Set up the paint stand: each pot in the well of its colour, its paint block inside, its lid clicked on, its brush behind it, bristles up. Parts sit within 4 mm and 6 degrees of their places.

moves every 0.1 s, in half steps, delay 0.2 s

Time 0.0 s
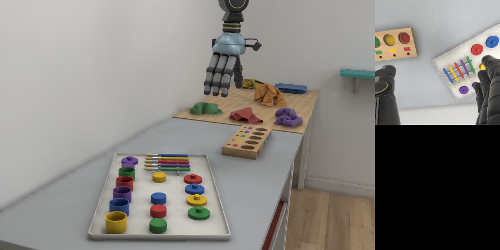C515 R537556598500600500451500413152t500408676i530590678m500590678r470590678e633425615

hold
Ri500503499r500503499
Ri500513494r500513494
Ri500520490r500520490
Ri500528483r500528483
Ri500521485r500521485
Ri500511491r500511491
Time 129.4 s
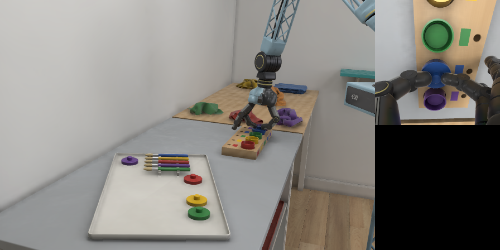C515 R579612676495600500406495533015t500478657i530595676m500516660r470595676e608434643

Rt500493501i500520488m500505500r500517490
R499498496i500518488m500501500r500516489
R495490486t500496501i500511492m500501500r500514490
R488482468i500507494r500511492
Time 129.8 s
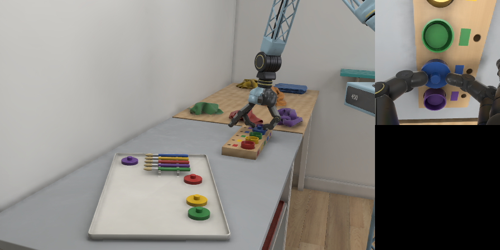C515 R579612676495600500406495533030t500471657i530614665m500524660r470611667e608434643

R473482435t500502501i500504496r500506495
R458488407t500504500
R449496386r500502498
R446500379
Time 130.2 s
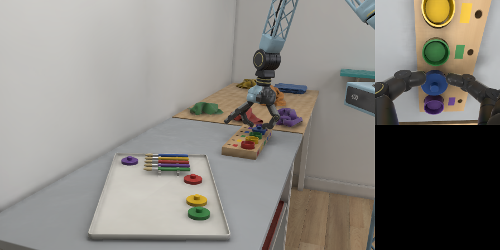C515 R575609666494600500406495533032t500469658i530623658m500525660r470623659e607431637

R449502377
R448502379t500501500
R449502377e462498422
R447502377r500503497e469500428
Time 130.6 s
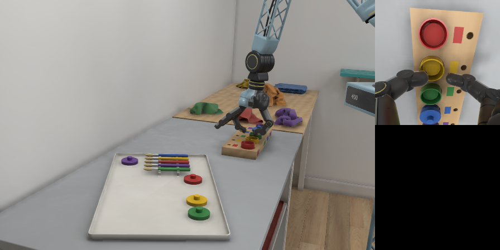C515 R565608644495600500406495533029t500472658i530624657m500525660r470622659e597429621

R447502377e471502429
R447502375e473504427
R446502373e476506426
R447502375e478508426
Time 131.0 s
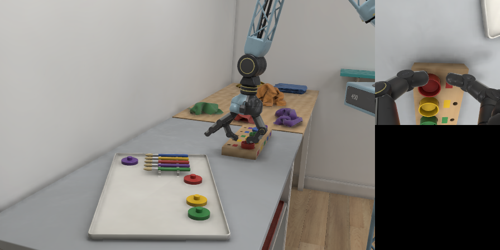C515 R553609615495600500406495533029t500473658i530624657m500525660r470622659e590429604

R449502377e478510424
R448502379e480510416
R448502379e482514411
R447502377e487516408
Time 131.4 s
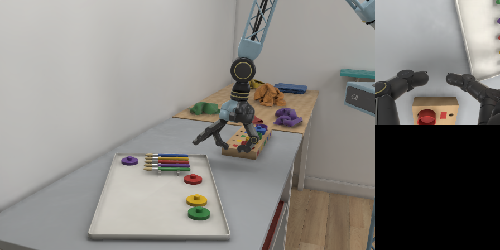C515 R544609592495600501406495533029t500473658i530624657m500525660r470622659e585431587

R447502375e488518408
R447502375e492522409
R447502375502500500500e494524412
R447502375e495528414
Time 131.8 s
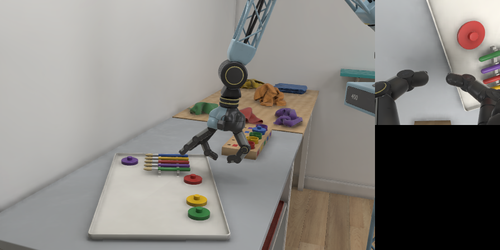C515 R531610563495600501406495533029t500473658i530624657m500525660r470622659e582434567

R447502375e496530418
R449504377e495532422
R453504387e495534431
R459506403e497532441
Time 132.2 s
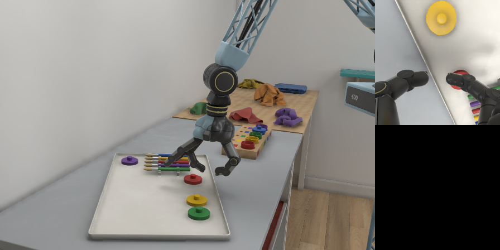C515 R520611537496600502406495534029t500473658i530624657m500525660r470622659e581440549

R472510433
R483510463
R493506486
hold
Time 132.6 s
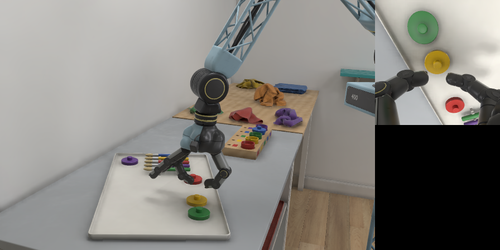C515 R513612519496600502406495534029t500473658i530624657m500525660r470622659e580447536

hold
hold
R500514502
R500526502
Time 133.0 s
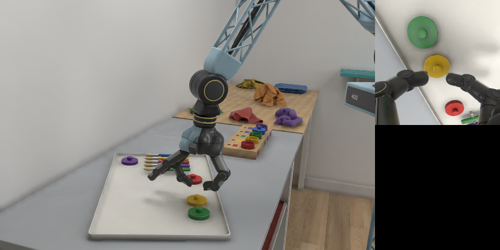C515 R513613517495600502406495534029t500473658i530624657m500525660r470622659e579448535

R498534500
R498532500t500502500m500498500r500502498
R500526500t500505500m500495500
R501520502t500508500m500491500
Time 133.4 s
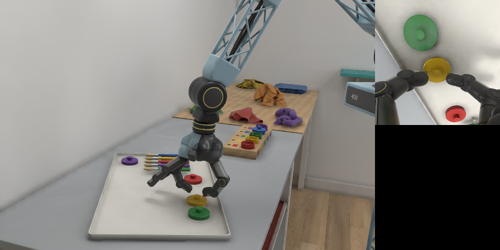C515 R512618517495600502406495533029t500473658i530624657m500525660r470622659e577451534

Rt500510500m500490500r500503497
R500502500t500508500m500495500
Rt500497500m500499499
Rt500496499i500497503m500496497r500502498
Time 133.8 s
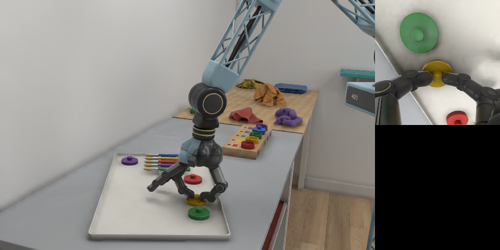C515 R512621518495600502406495534013t500481658i530624657m500517661r470621660e575454534

Rt500498498i500494505m500493495r500498502
Rt500500499i500492506r500494505
Rt500504499i500492506m500493498r500492506
Ri500492506m500495499r500492506
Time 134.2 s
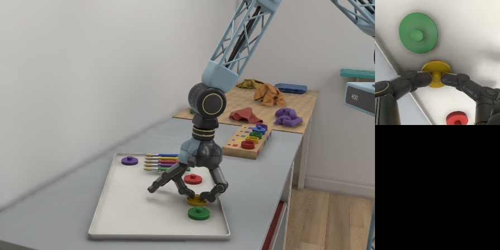C515 R512621518495600502406495534013t500478656i530620660m500515659r470619662e575454534

Ri500492505m500495499r500494504
Rt500504499i500492505m500493497r500495503
Ri500492505r500496503
R500494500t500504499i500493504r500495503
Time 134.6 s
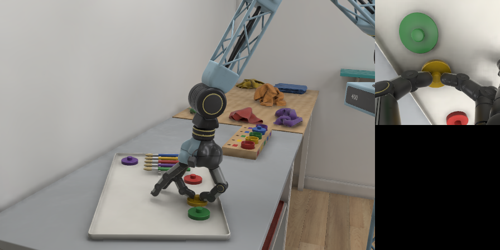C515 R512621518495600502406495534012t500479656i530610667m500515660r470610669e575454534

R501486502i500492504
R505478512i500493504m500493497r500499501
R511474528i500494503r500498501
R524474558i500495503r500499501
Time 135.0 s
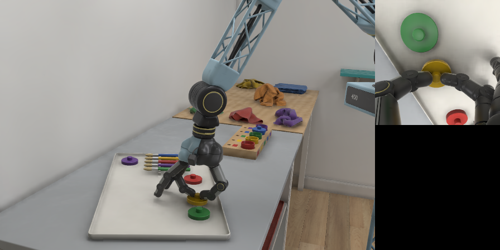C515 R512620518495600502406495533012t500480657i530601673m500515659r470604672e576453534

R536476586i500496502r500500499
R545482607
R551488616r500503498
R552490619
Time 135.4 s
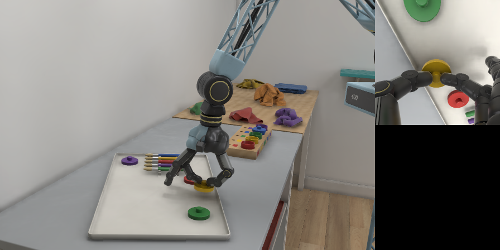C515 R517615529495600502406494533012t500479657i530596676m500515660r470605672e578446541

R554490619
R552490621
R552490621
R552492619
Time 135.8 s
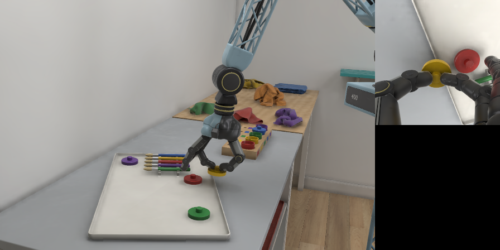C515 R529612556494600501406494533012t500479657i530595676m500515660r470606672e580438558

R554490619
R554490619
R552490621
R552492619
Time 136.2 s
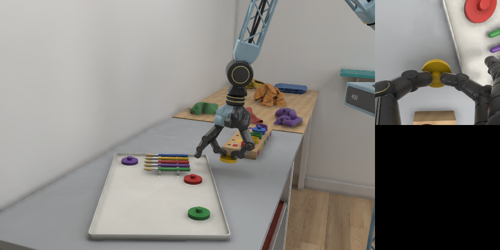C515 R540610581495600501406494533012t500479657i530595676m500515660r470606672e583433576

R552492619
R552490619
R553490615e535490581
R551492616e534492569
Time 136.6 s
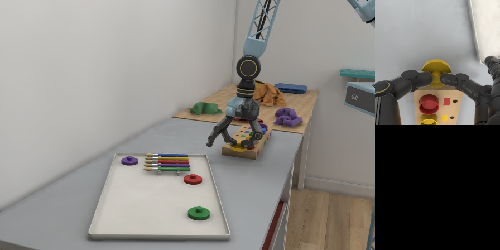C515 R551608606495600501406494533012t500479657i530595676m500515660r470606672e588429596

R551492616e534494562
R549494608e534498562
R542498593
R530506568
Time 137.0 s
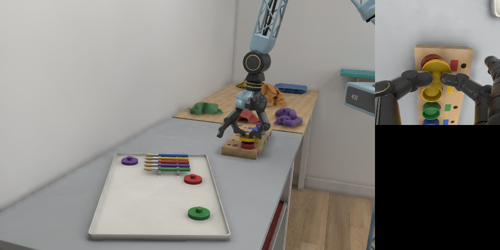C515 R562607631495600501406495533012t500479657i530595676m500515660r470606672e596427613

R517510539
R506508516
hold
hold
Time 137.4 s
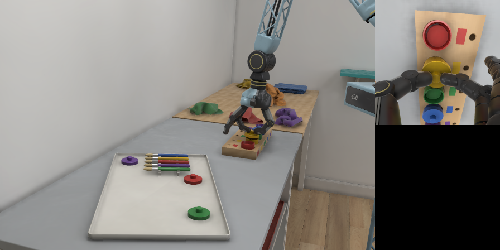C515 R567608643495600501406495533012t500479657i530595676m500515660r470606672e601428624

hold
hold
R504504499502500509500
R507508498504500516500
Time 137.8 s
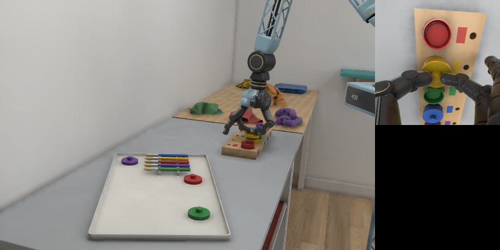C515 R567608643495600501406495533012t500479657i530595676m500515660r470606672e600428624

R509510498505500512500
R502508499
R496508499500500502500
R498504501498500500500
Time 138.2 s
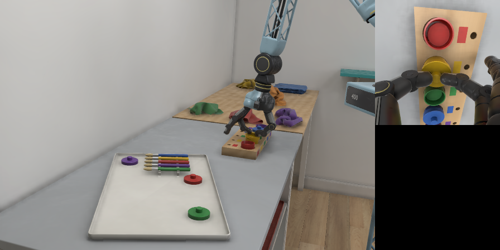C515 R568610643488599504406487533012t500479657i530595676m500515660r470606672e603429628

R498504501497500495500
R494506499497500489500
R498508501495500488500
R500506502496500491500
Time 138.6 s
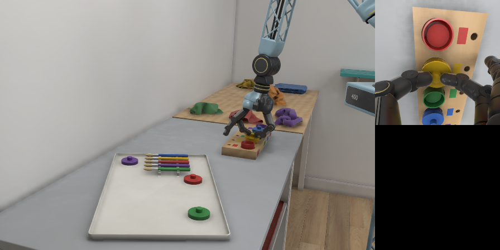C515 R567611643490599502406489533012t500479657i530595676m500515660r470606672e602430628

R502504500
hold
hold
hold
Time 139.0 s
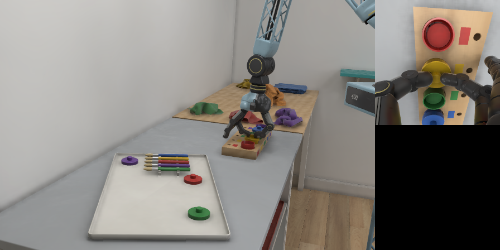C515 R567612643495600500406495533012t500480657i530595676m500515660r470606672e598431626

hold
R500506500499500496500
R498510500498500491500
R498516500498500493500
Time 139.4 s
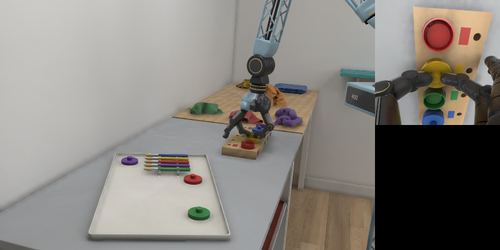C515 R567612643496600500406496533012t500480657i530595676m500515660r470606672e598431626

R500520500499500496500m500494499
R500524500m500493498
R500526500
R500526500
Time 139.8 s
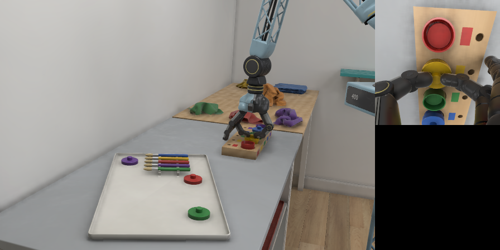C515 R567612643500600499406500533012t500480656i530595676m500515658r470606672e595433625

R500526500
hold
hold
R500514498500500502500
R502504499499500504500
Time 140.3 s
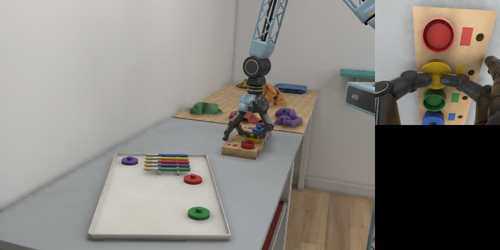C515 R567613643500600499406501533012t500479654i530595676m500515657r470606672e595433625

R502496499500500506500
R502490500504500507500
R502492500502500507500
hold
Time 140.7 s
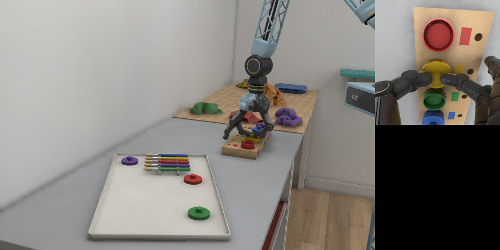C515 R567612643497600499406498533012t500480657i530595676m500515659r470606672e597432626

R500498500
hold
hold
hold
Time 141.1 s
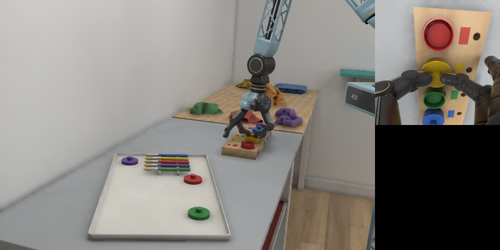C515 R567611643495600500406495533012t500479657i530595676m500515660r470606672e599431626

hold
hold
R500504500
R500508500t500503499m500494497r500501499
